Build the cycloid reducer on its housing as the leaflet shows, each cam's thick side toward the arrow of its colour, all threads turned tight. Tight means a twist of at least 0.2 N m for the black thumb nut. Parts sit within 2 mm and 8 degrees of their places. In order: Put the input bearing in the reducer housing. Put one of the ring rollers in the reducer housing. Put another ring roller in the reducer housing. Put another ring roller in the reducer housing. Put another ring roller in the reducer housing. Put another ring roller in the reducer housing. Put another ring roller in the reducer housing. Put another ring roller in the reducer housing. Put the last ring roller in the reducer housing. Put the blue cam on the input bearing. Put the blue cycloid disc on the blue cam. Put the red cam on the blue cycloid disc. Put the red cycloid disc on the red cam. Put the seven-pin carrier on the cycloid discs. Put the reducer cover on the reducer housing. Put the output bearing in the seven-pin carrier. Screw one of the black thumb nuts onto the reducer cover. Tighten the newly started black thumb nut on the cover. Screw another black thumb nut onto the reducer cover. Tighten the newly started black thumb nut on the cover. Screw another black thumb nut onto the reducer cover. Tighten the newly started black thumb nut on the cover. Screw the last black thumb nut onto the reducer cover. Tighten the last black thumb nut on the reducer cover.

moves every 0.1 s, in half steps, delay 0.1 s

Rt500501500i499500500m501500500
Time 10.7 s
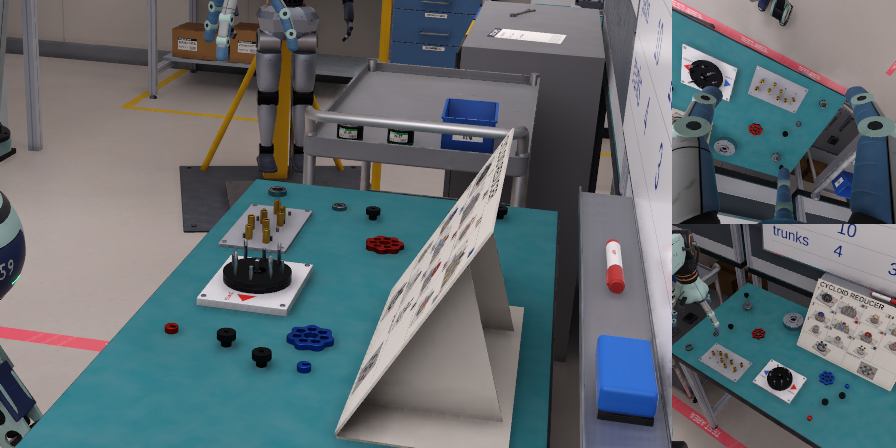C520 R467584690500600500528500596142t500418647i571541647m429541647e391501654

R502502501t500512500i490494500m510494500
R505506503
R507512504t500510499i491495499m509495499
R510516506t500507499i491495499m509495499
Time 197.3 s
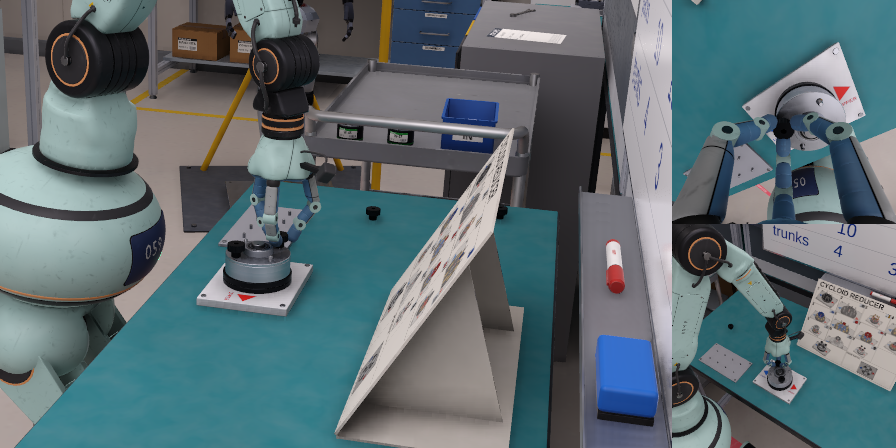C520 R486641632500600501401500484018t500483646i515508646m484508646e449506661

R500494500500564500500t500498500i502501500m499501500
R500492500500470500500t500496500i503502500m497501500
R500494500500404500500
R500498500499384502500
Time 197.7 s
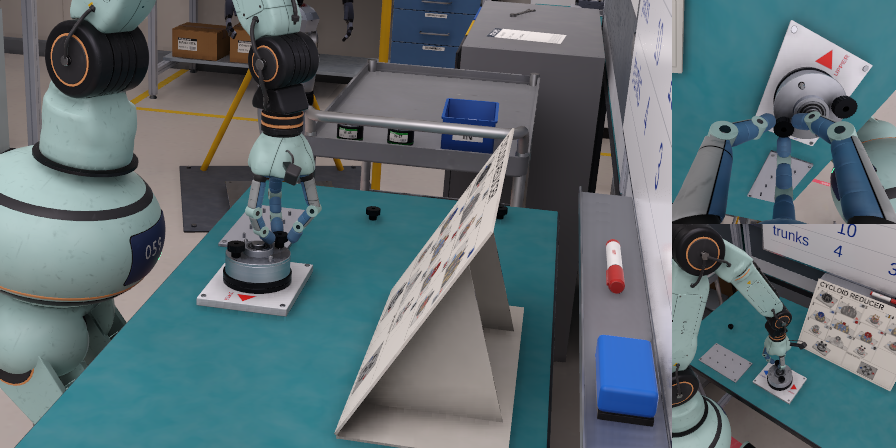C520 R486640632501600500401501512025t500479647i517510646m482510646e448505661

R500500500499380502500t500498500i502501500m499501500
R500500500500380500500t500499500m499501500
R500500500501382498500
R500500500500382500500i501501500
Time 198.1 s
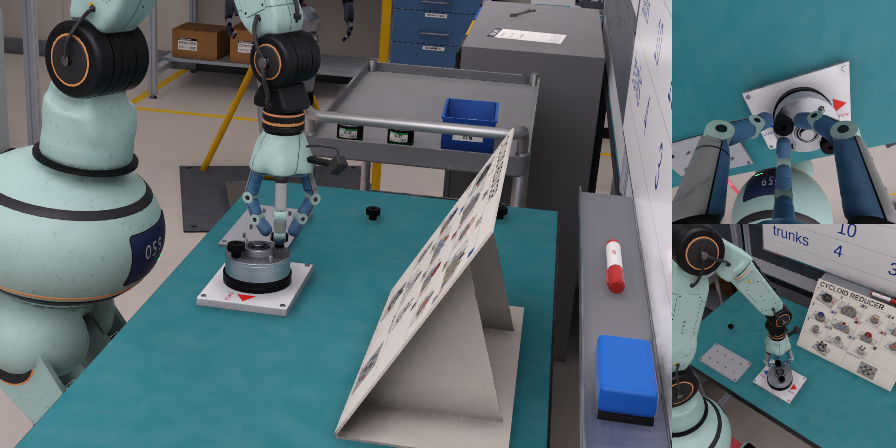C520 R486640632500600500429500430029t500477647i519511646m480511647e448505661

R500500500500382500500
R500500500500380500500m500501500
R500500500500380500500
R500500500500380500500
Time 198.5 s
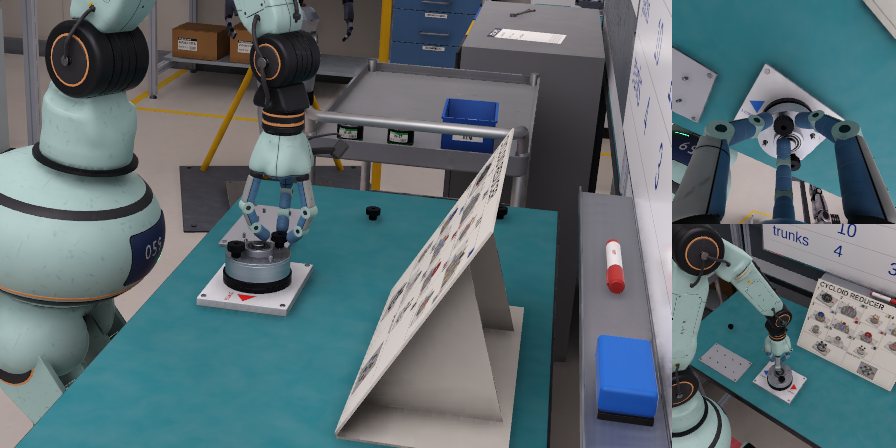C520 R486640632500600500499500400030t500477647i520511646m480511647e448505661

R500500500500382500500
R500500500500382500500
R500500500500380500500
R500500500500382500500
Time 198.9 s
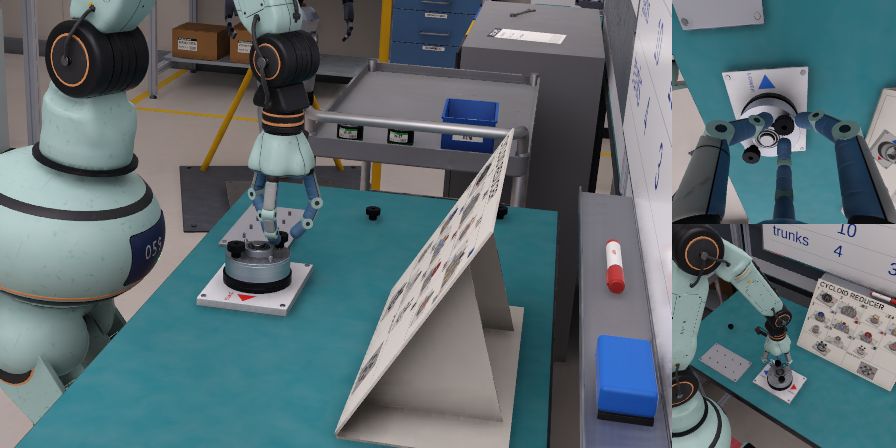C520 R486640632500600500578500438030t500477647i520512646m480512647e448505661

R500500500500380500500
R500500500500382500500
R500500500499382502500
R500500500497382501500
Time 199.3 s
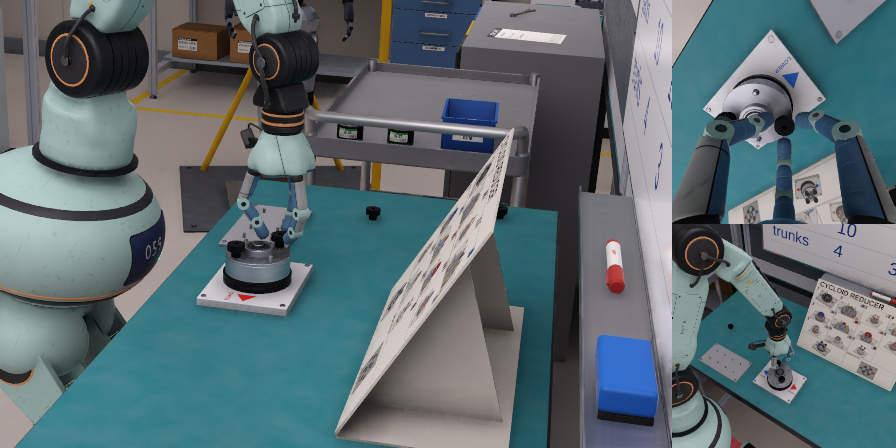C520 R486640632500600500598500522030t500477647i520512646m480512647e448505661

R500500500500380500500
R500500500500380500500
R500500500500382500500
R500500500500382500500
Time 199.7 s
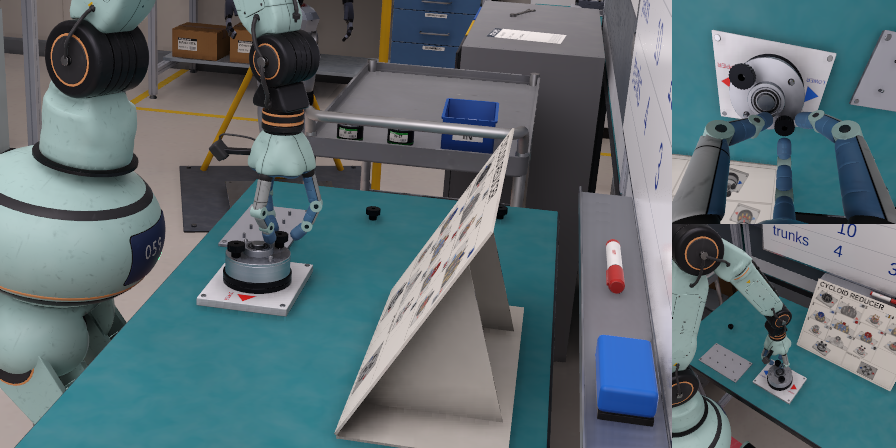C520 R486640632500600500544500590030t500477647i520512646m480512647e448505661

R500502500500382500500
R500504500500380500500
R500506500500408500500t500505500i496498500m504497500
R500506500500456500500
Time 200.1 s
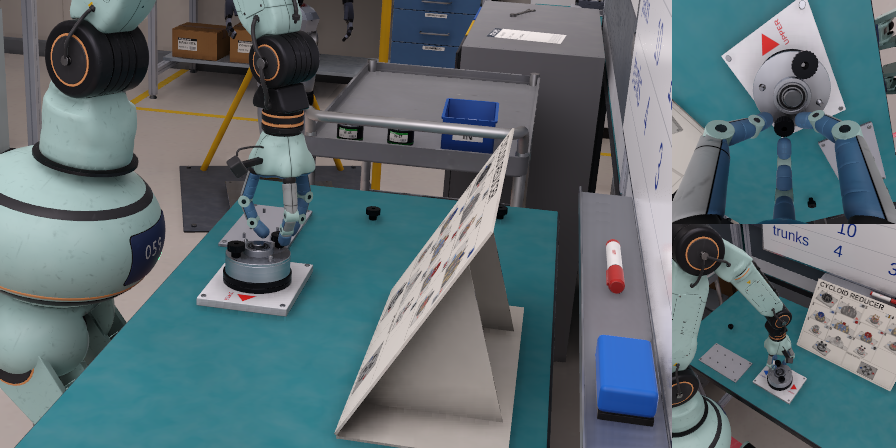C520 R486640632500600500457500590030t500477647i520512646m480512647e449505661

R500504500500490500500t500505500m504497500
Rt500505500i496498500m501500500
Rt500500499
Rt500505497i495497497m507496496
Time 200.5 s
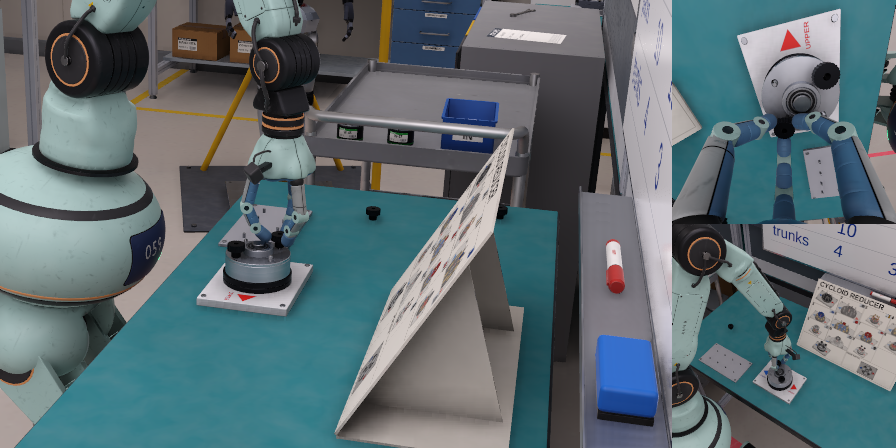C520 R486641632500600500440500580022t500482647i516510647m482510647e449506661

Rt500511495i488493494m514491493
R500502500500526500500t500513494i486492492m517490491
R499500502500574500500t500510496i489494495m513492494
R499500502500608500500i489494494m512492494
R500500500500618500500i488494494m513492494
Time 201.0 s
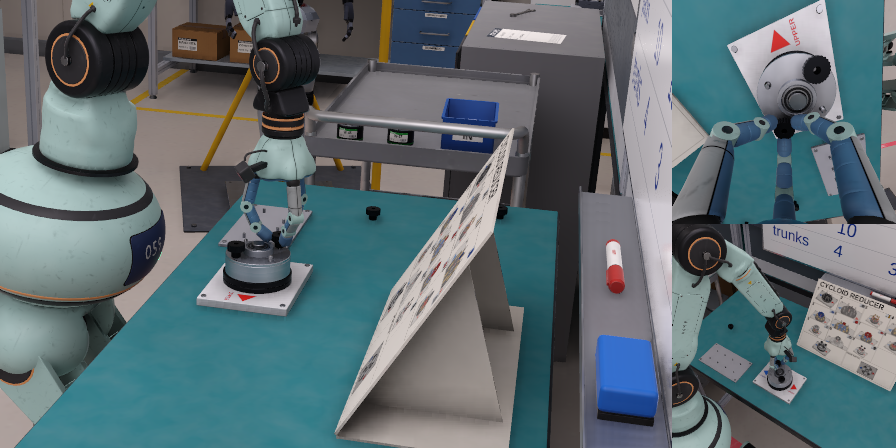C520 R486641632500600500463500593019t500483646i515509646m485509646e449506661

R500500500500618500500t500512494i487493492m514491492
R500500500500618500500t500513494i485492492m516490491
R500500500500620500500t500514493i484491490m517489490
R500500500500618500500i484491491
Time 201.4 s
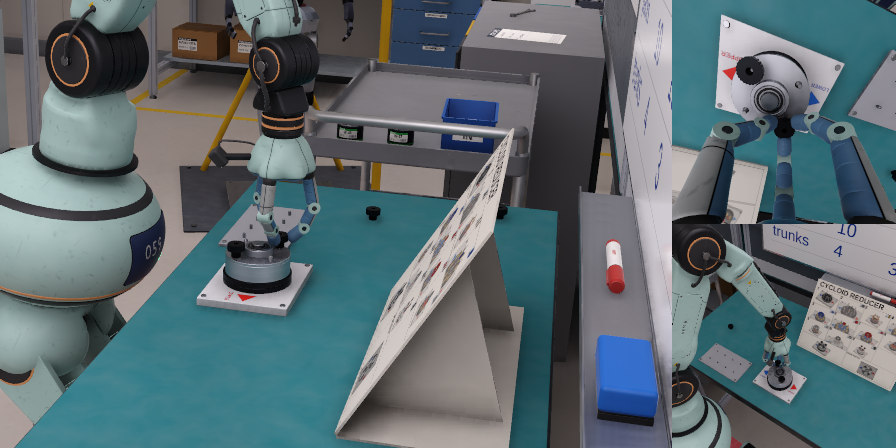C520 R486641632500600500549500587019t500483646i515509646m485509646e449506661

R500500500500618500500t500513494
R502500501500620500500
R502500501501618498500
R500500500501620498500
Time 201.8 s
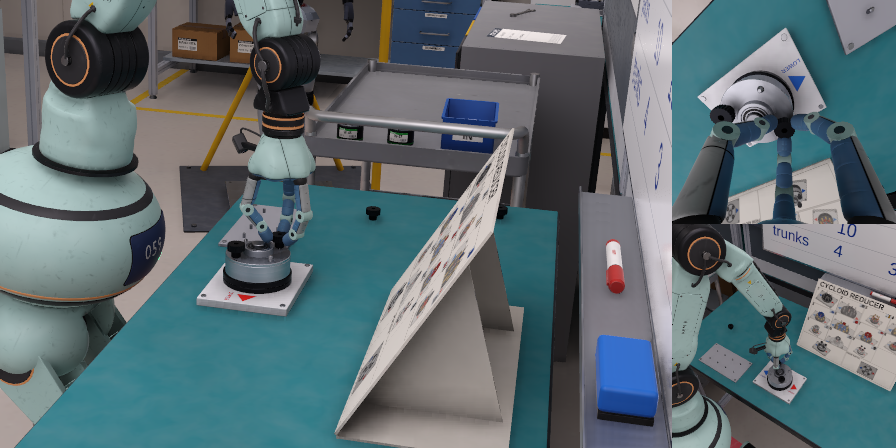C520 R486641632499600499599501516019t500483646i516509646m485509646e449506661

R500500500500620500500
R500500500500620500500
R500500500501618498500
R500500500501620498500
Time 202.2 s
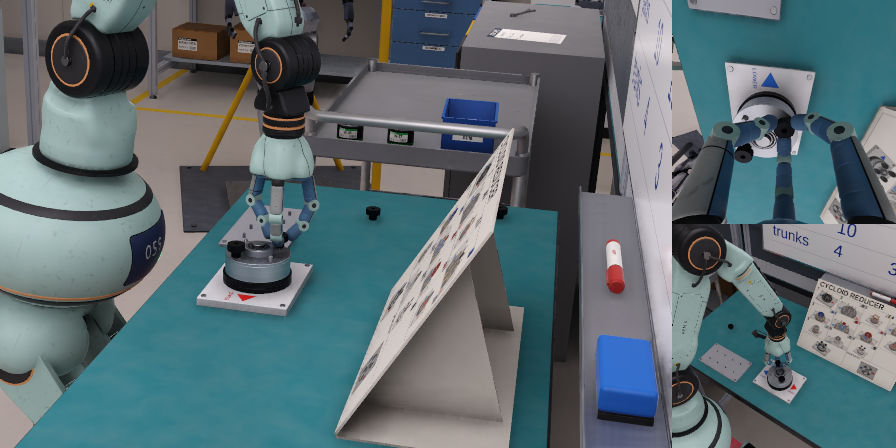C520 R486641632499600500574500433019t500483646i515509646m485509646e449506661

R500500500500618500500t500512495i486494493m512489493
R500500500500620500500t500513494i484493492m514489492
R500500500500620500500t500514493i483493491m515488491
R500500500500618500500i483492491
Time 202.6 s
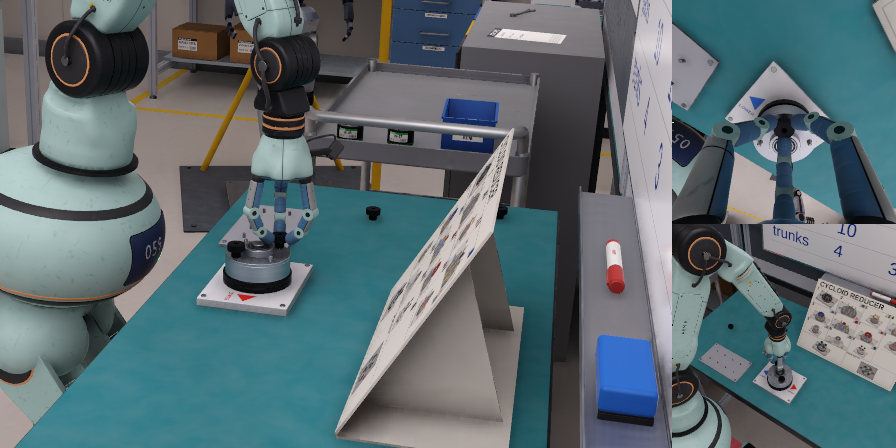C520 R486641632500600500494500400019t500483646i516508646m485509646e449506661

R500500500501618498500
R500500500501620498500
R500498500500618500500
R500498500500618500500
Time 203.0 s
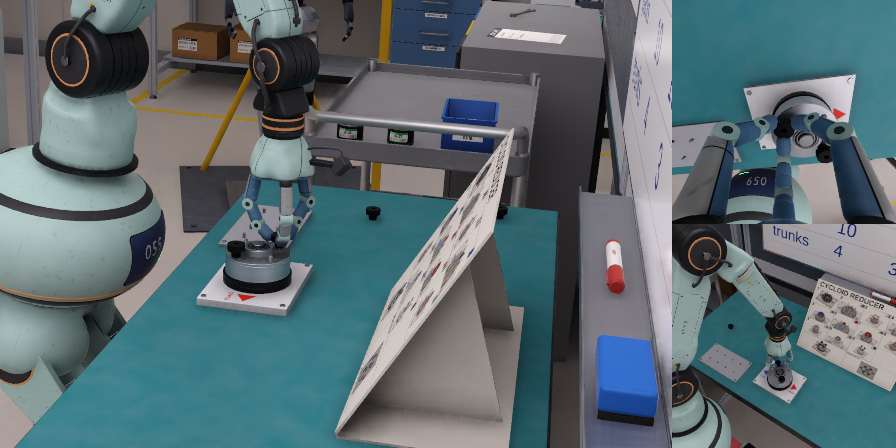C520 R486641632500600501418501443019t500483646i515509646m484508646e449506661

R500498500500620500500t500507497i492495496m508495496
R500498500500620500500t500499500i500500501m501500500
R500494500500564500500t500498500i502501500m498501500
R500492500500468500500t500496500i503503500m497501500
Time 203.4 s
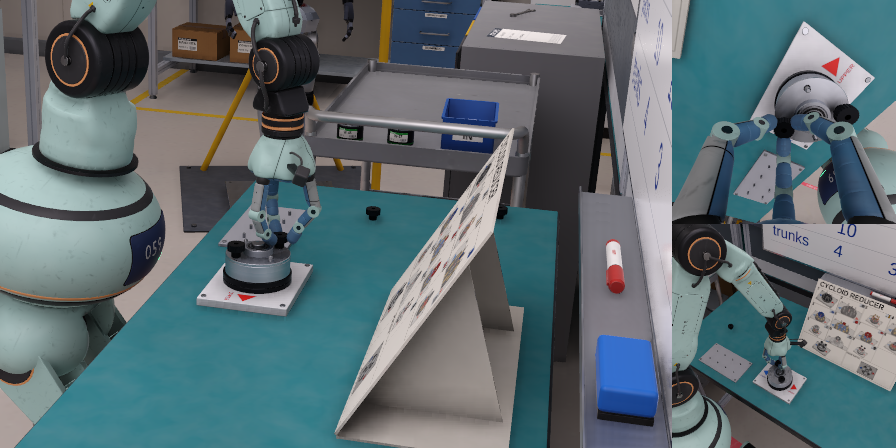C520 R486641632500600500404500529020t500482647i516509646m484509647e449506661

R500494500500404500500
R500496500500386500500
R500498500500384500500t500499500m499501500
R500500500500382500500t500499500i501500500m499501500
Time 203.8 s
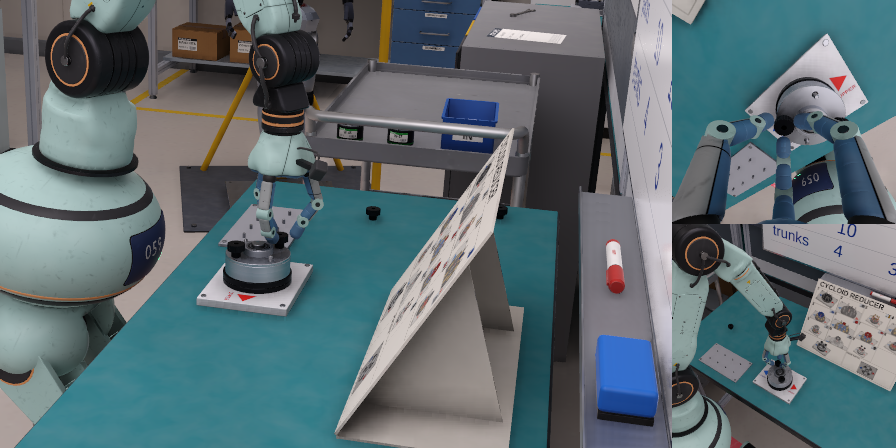C520 R486640632500600501402500478027t500478647i518511646m481510647e448505661

R500502500500382500500t500499500
R500500500500380500500
R500500500500380500500i501500501
R500500500500382500500
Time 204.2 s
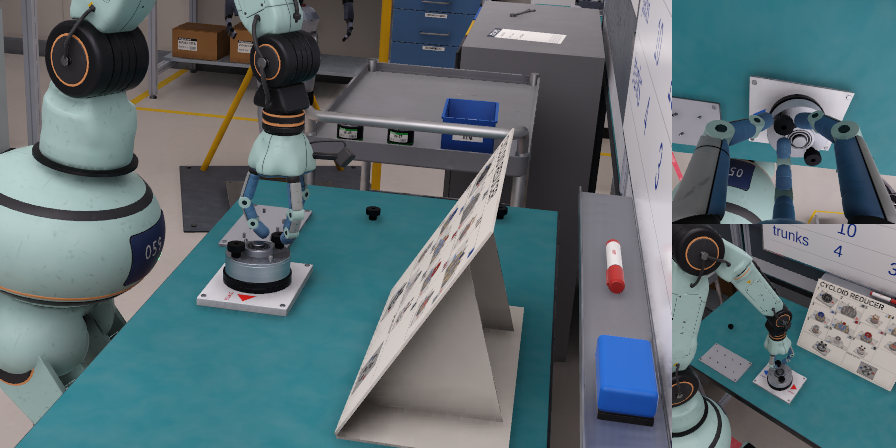C520 R486640632500600501456500410029t500477647i519511646m480511647e448505661

R500500500500380500500
R500500500500380500500
R500500500500382500500
R500500500500382500500
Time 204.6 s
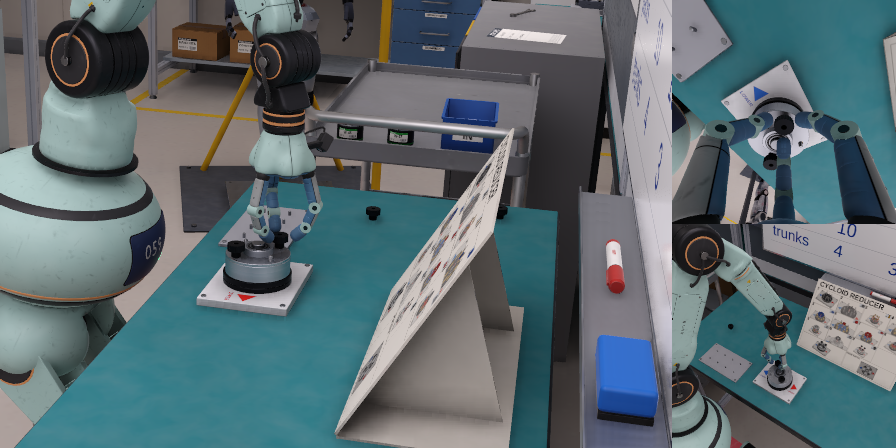C520 R486640632499600500553500415030t500477647i520511647m480511647e448505661

R500500500500382500500
R500500500500382500500
R500500500500382500500
R500500500500380500500
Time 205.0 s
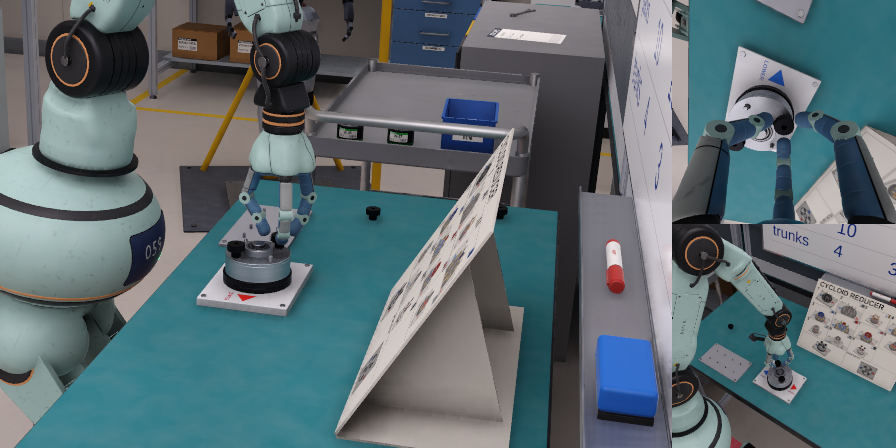C520 R486640632500600500599500488030t500477647i520511647m480511647e448505662

R500500500500382500500
R500500500500382500500
R500500500500382500500
R500500500498382499500
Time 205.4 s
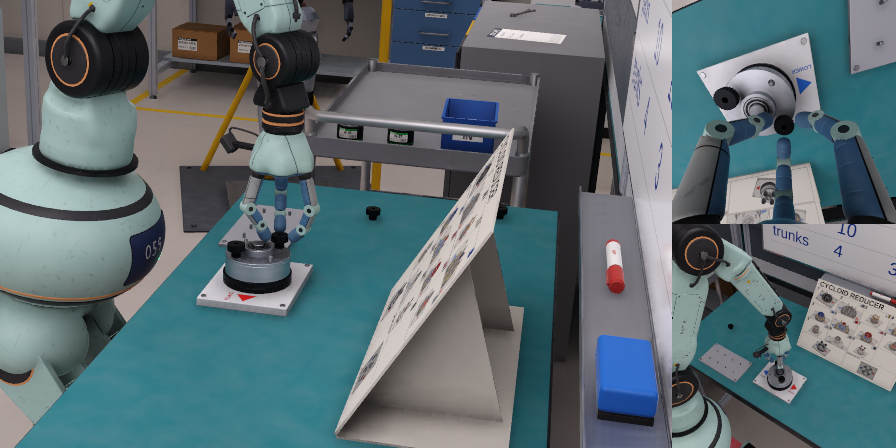C520 R486640632500600500578500562030t500477647i520511647m480511647e448505661

R500500500498382499500
R500500500500382500500
R500502500499382502500
R500504500500382500500
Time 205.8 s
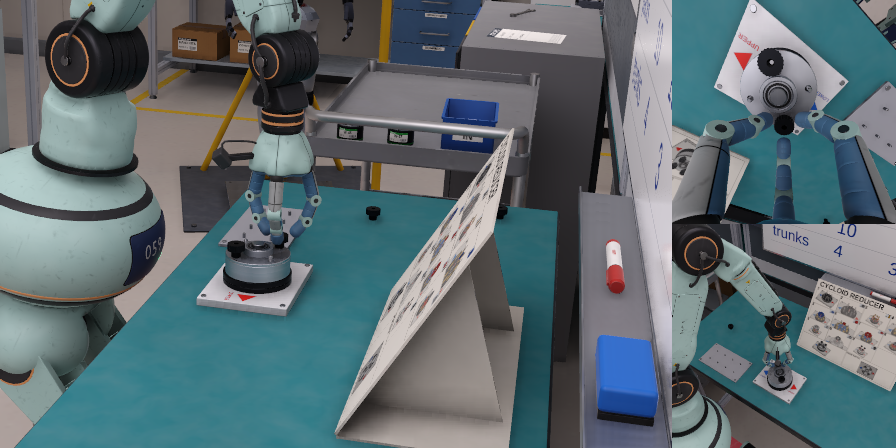C520 R486640632501600500500500600030t500477647i520511647m480511647e448505661

R499506502500408500500t500505500i495497500m505498500
R500506500500456500500
R500504500t500505500i494497500m505497500
Rt500500499i499499500
